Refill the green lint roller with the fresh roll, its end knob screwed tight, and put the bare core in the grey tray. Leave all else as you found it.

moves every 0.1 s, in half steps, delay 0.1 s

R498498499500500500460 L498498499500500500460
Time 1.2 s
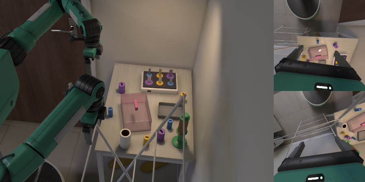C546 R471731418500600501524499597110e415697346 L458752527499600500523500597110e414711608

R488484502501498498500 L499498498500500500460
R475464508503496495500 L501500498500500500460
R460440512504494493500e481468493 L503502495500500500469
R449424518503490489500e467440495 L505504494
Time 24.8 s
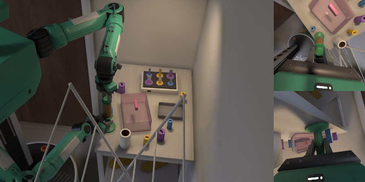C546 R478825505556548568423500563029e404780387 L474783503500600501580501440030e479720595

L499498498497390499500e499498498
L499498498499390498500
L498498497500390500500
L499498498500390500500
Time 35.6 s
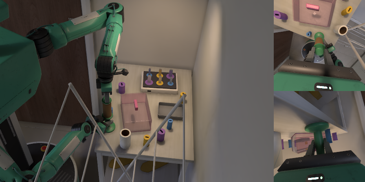C546 R478825505556548568423500563029e404780387 L474782503500600500531500405031e479720595

L499498498499390498500e500498500
L499498498499392498500
L498498497497392499500
L499498498497390499500
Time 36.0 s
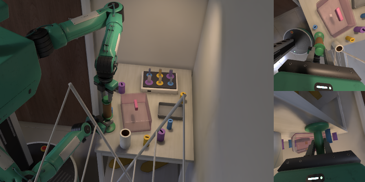C546 R478825505556548568423500563029e404780387 L474782503500600500591500459031e479720595

L497498499499390498500e501496497
L497498499500390500500
L499498498500392500500
L499498498500392500500e502498496
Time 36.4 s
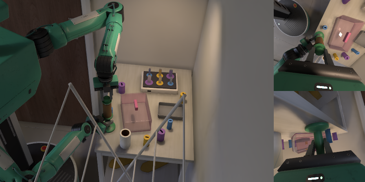C546 R478825505555548568423499563029e404780387 L474782503500600500592500539031e479720595

L497498499498390501500
L497498499497390499500
L497498499497392499500e498500501
L498498497498392501500
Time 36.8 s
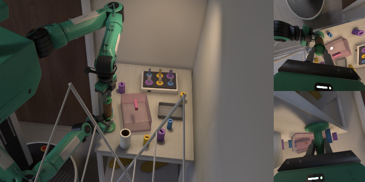C546 R478825505555548568423500563029e404780388 L474781503500600500533499594031e479719595

L498498497498392501500
L499498498497392499500e498498501
L498498501499392498500
L497496499500394500500
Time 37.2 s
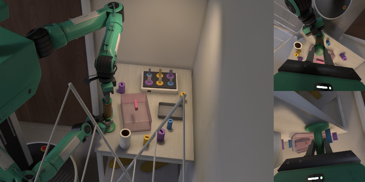C546 R478825505556548568423500563029e404780388 L474781503500600500454500589031e478719595

L497496499500414500500
L497496499500438500500e501494497
L497492499500466500500
L497488499
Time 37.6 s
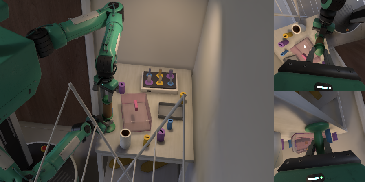C546 R478825505556548568423500563029e404780388 L474781503499600500413499549031e478718595

L497492499
hold
hold
L501470497500502500500
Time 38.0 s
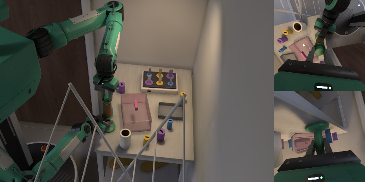C546 R478825505556548568423500563029e404780388 L474780503500600500412500547031e478718595

L509440496500506500500
L535426488500510500500
L560426478500514500500
L582440471500516500500
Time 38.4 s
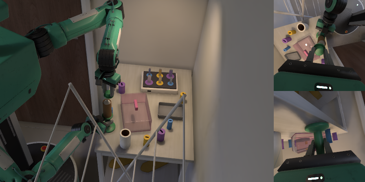C546 R478825505556548568423501563029e404780388 L480768501499600500415499552031e479714593

L592460469501516497500e519478460
L600476469501518497500
L604488468501518497500
L604502468499518498500
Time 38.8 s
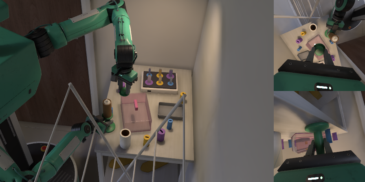C546 R478825505556548568423500563029e404780388 L501760494499600500422499563031e484711584

L601514467499520498500
L598524467501520497500e526506439
L598534467501520497500e525506434
L595546469501520497500e524516435
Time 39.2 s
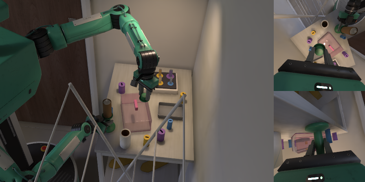C546 R478825505556548568423500563029e404780388 L524764487499600500432499574031e489712572

L589554471501522497500e523526434
L582564475501522497500e520528433
L578574476499520498500
L569580477499520498500
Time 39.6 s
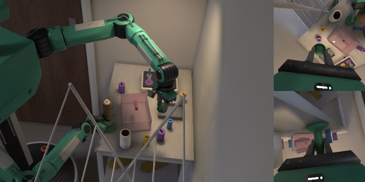C546 R478825505556548568423500563029e404780388 L543777481499600501445499584031e493718558

L560586478501520497500
L553594481501518497500
L545602484501518497500
L534606489501518497500e500558440
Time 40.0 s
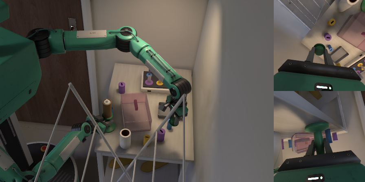C546 R478825505556548568423500563029e404780388 L557796476499600500457499591031e495729544

L524608493501518497500e497556442
L517608496501516497500e493562444
L509606496499514498500e490566446
L503592498499510498500
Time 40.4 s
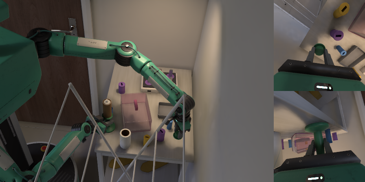C546 R478825505556548568423500563029e404780388 L562820475499600500469500595031e494742533

L500570500
L496546501502502499500
L496528501
L496512501
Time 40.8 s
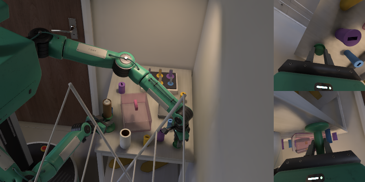C546 R478825505556548568423500563029e404780388 L563834474500600500473500596031e492749528

hold
hold
L496500501500500500511
hold
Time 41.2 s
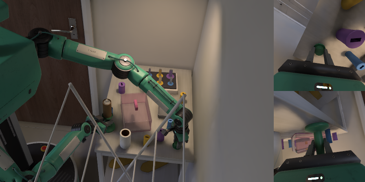C546 R478825505556548568423500563029e404780388 L563835474500600500473500596031e492749528

hold
hold
L496480501499500498518
L496456501
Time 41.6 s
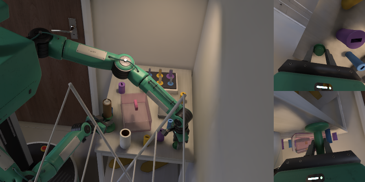C546 R478825505556548568423500563029e404780388 L563834474500600500473500596060e493749529

L492430506
L480412513e513448547
L469406526e511440565
L455410538
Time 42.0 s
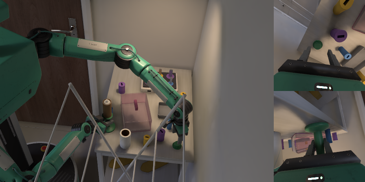C546 R478825505556548568423500563029e404780388 L560817477501600500473500596060e495737542

L444418545
L438428547
L432434549
Re503498501 L426438548e482466580
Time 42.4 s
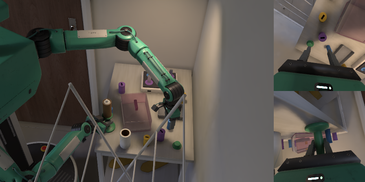C546 R478825505556548568423500563029e404780388 L547801488501600500473500596060e493728563

L422442546e477466576
L417448545
L414452541
L411454536
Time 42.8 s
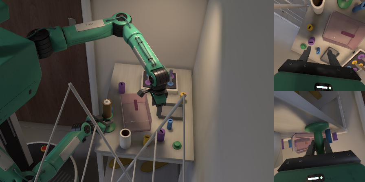C546 R478825505556548568423500563029e404781387 L530790498501600500473501596060e487723581

L405458531
L400460524e473490550
L399466518e477490540
L397470512e479490533
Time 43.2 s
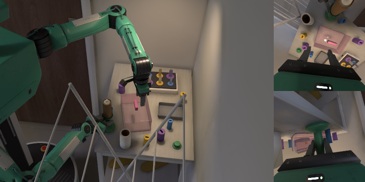C546 R478825505556548568423500563029e404780388 L509781504501600500473500596060e480720593

L395478506
L395482502
L394490497
L395502492
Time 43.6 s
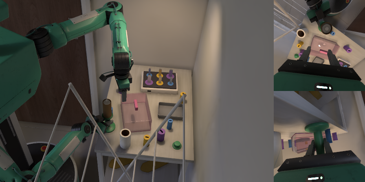C546 R478825505556548568423500563029e404780388 L487778505501600500473500596060e477720597

L413520489
L443542491e508506487
L471556496
L487556499
